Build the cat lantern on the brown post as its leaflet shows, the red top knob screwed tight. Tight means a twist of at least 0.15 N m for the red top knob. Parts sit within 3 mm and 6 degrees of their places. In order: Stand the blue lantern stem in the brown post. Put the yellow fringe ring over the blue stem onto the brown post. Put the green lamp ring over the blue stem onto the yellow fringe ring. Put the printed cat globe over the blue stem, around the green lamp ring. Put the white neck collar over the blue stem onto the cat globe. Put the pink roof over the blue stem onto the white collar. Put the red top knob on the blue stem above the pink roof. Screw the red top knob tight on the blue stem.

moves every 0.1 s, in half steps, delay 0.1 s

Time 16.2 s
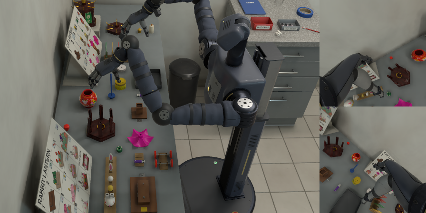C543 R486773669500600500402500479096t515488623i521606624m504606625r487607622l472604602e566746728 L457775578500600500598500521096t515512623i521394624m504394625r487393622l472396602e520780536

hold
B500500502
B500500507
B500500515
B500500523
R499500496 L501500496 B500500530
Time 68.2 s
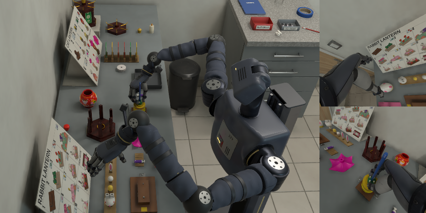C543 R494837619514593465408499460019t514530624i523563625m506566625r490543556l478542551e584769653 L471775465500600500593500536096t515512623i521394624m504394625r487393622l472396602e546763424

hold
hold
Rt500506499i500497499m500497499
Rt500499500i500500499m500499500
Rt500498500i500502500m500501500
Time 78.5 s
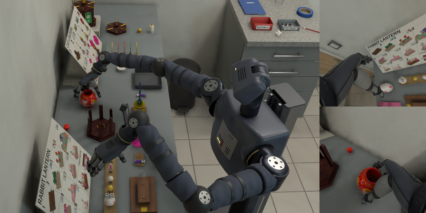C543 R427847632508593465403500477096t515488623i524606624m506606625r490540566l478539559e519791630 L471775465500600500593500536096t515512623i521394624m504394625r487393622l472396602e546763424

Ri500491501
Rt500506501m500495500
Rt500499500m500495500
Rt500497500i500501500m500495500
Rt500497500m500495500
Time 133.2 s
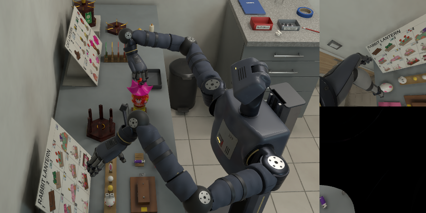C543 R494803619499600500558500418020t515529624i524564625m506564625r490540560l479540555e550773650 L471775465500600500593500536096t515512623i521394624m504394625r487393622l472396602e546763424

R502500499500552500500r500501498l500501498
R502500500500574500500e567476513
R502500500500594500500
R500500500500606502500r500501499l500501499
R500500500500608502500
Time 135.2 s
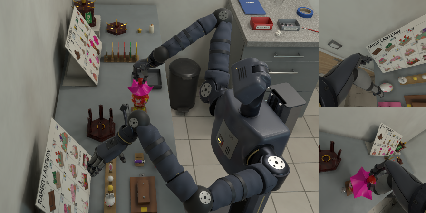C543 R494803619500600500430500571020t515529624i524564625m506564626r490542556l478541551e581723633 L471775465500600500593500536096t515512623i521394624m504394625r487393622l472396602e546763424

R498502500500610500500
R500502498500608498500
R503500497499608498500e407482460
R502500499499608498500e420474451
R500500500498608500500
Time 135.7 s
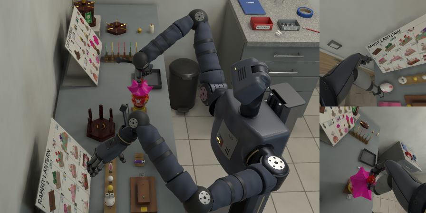C543 R494803619500600500523500597020t516529624i524564625m506564625r490543556l478541551e555725631 L471775465500600500593500536096t515512623i521394624m504394625r487393622l472396602e546763424

R500500500500608500500
R500500500500598500500
R500500500498578500500e471494476
R502500500498554500500e481476460
R502500500500526500500
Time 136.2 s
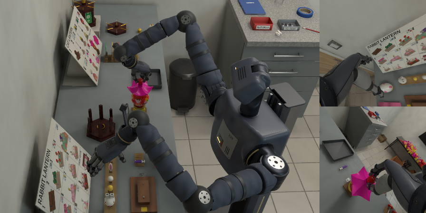C543 R494804619500600500589500545020t516529624i524564625m506564625r490543556l478541551e541723623 L471775466500600500593500536096t515512623i521394624m504394625r487393622l472396602e546763424

hold
R500500500
hold
R500500500500498500500t501508498i500497499m500496498
R500500498500492500500t500501500i500499500m500499500
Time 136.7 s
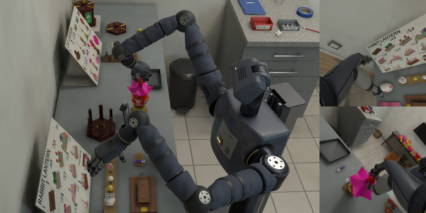C543 R494803619500600500592500539020t516529624i524564625m506564625r490543556l478541551e540721619 L471775466500600500593500536096t515512623i521394624m504394625r487393622l472396602e546763424

R500500498500480500500t500499500i500501500m500501500
R502500500500458500500t500498500i500502500m500503500
R501500502500436500500t500497500i500503500m500503500
R502500500500414500500
R500500498500398500500i500502500m500502500r500499502l500499501e551512544
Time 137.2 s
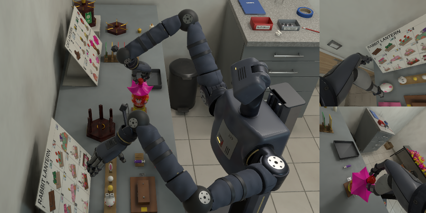C543 R494804619500600500563500577027t516525624i524567625m506567625r490543556l478541551e545719621 L471775466500600500593500536096t515512623i521394624m504394625r487393622l472396602e546763424

R500498498500394500500t499500500r500500503
R500498500500394502500r500498505l501498505
R500500502500394502500t499500500i500501500r500500504
R500500500500394500500r500498506
R502498499502394500500r500498504l500500502e603524532
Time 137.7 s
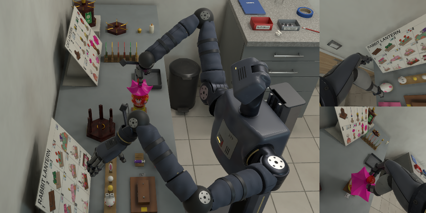C543 R494804619500600499478501598029t515525624i524568625m506569625r490542562l478539555e561724632 L471775466500600500593500536096t515512623i521394624m504394625r487393622l472396602e546763424

R502498500502396500500r500499503
R502500500500400500500l500500502
R502500500500404500500r500500501
R500500502500412500500l501500502
R500498502500420502500e549550519
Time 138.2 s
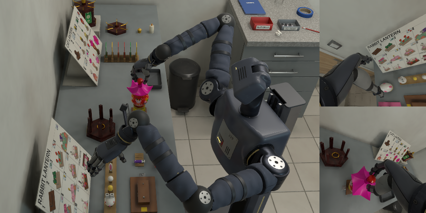C543 R494804618501600500408500539029t515525624i524569625m506569625r490540566l478539558e587733640 L471775466500600500593500536096t515512623i521394624m504394625r487393622l472396602e546763424

R500498502500424500500
R500500502500424500500e515572531
R500500502500424500500
R500500500500418500500
R500500500500410500500
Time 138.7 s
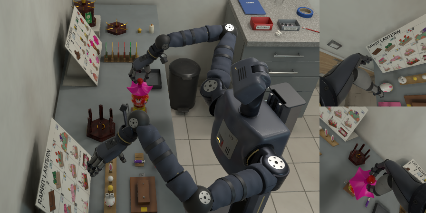C543 R494803619500600500405500469029t515525624i524569625m506569625r490540566l479539559e594749647 L471775466500600500593500536096t515512623i521394624m504394625r487393622l472396602e546763424

R500500500500402500500
R500500500502396500500
R500502500502392500500
R500502500500392500500
R500500500500392498500
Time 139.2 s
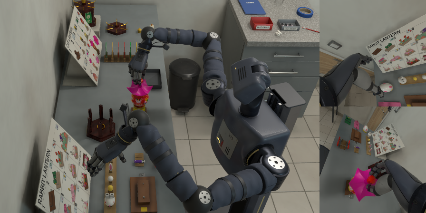C543 R494804619499600500470499405029t515525624i524569625m506569625r490540566l479539559e578766653 L471775466500600500593500536096t515512623i521394624m504394625r487393622l472396602e546763424

R500500500502392499500
R500502500502402499500
R500500500502422499500
R502500500502446499500
R503502503502474499500
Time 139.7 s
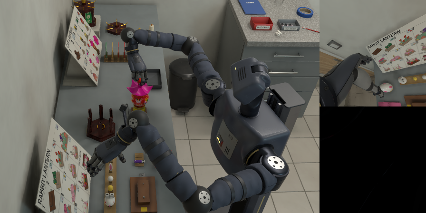C543 R494803618499600499553499415029t515525624i524569625m506569625r490540566l479539559e553773651 L471775465500600500593500536096t515512623i521394624m504394625r487393622l472396602e546763424

R501500502
hold
hold
Rt500505500i500495500m500495500
hold
Rt500505500i500495500m500495500
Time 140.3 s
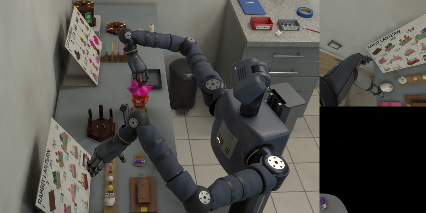C543 R494803619500600500558500419027t515526624i524568625m506568625r490540566l479539559e550773650 L471775465500600500593500536096t515512623i521394624m504394625r487393622l472396602e546763424

Rt499500500i500495500m500499500
Rt500501500i499499500
Rt500507498i499498499m500497499
R500502500500506500500t501513497i499497499m500495498r500500497l500500498
R500500500500512500500t501511497l501500497
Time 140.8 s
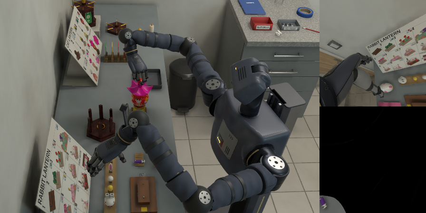C543 R494803619500600500558500419022t515527625i524564625m506565626r490540566l479539559e550773650 L471775465500600500593500536096t515512623i521394624m504394625r487393622l472396602e546763424

R502500500500524500500r500500497
R502500499500544500500i499496499r500500497l501501498
R502500500500566500500r500500497l500500498
R500500500500586502500t501511497i499495498m499494498r500500497l500500498e579484514
R500500500500600502500t502512497i499494498m499493498r500500497l500500498
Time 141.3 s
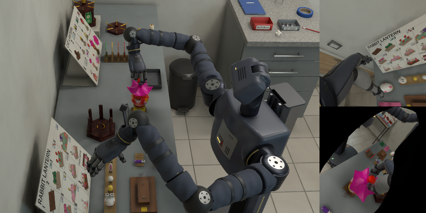C543 R494803619500600500528500404020t515529624i524564626m507565625r490540561l479540555e558771652 L471775465500600500593500536096t515512623i521394624m504394625r487393622l472396602e546763424

R502500500500606500500l500501498
R502500500500608500500t502513497r500501497l500501498
R500500500500608502500
R500500500500604502500l500501499
R500500500501596502500
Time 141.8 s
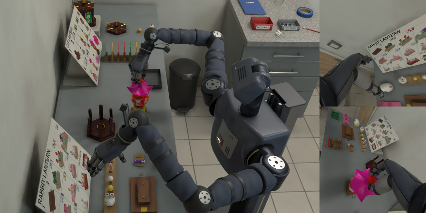C543 R494804619501600500437501423020t515529624i523563625m506564625r490541557l478541552e584763652 L471775466500600500593500536096t515512623i521394624m504394625r487393622l472396602e546763424

R500500500501590502500r500501499l500501499
R500500498500586502500
R500500498500580500500e508412461
R500502498500576500500r499502499e489430468
R500502500500576500500e477472492
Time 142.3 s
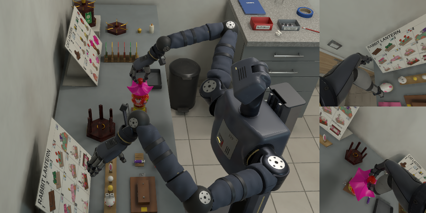C543 R494803619500600500400500495020t515529624i523563625m506564626r490541556l478542551e594742643 L471775465500600500593500536096t515512623i521394624m504394625r487393622l472396602e546763424

R500500500500578500500e462494505
R498502501500586500500
R498502501500596500500
R499500498500604500500
R500502498500608500500
